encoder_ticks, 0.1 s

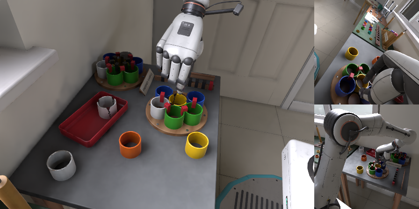R joints 21 17 96 5 100 -149, 542 -54 92, 0 1 -100, 3 100 1, 4, tips 21 48 176, 22 85 178, 9 62 106, -14 57 94, -30 56 84. Torso joints 309. Base. Camera 432 476 493, 25 -70 -67, -93 -37 5
2285,2240,3139,2099,3183,351,4,21,48,176,22,85,178,9,62,106,-14,57,94,-30,56,84,309,0,0,2048

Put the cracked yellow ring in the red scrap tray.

2283,2244,3139,2101,3179,353,3,21,49,176,22,85,178,9,62,106,-14,57,94,-30,55,83,308,0,0,2048
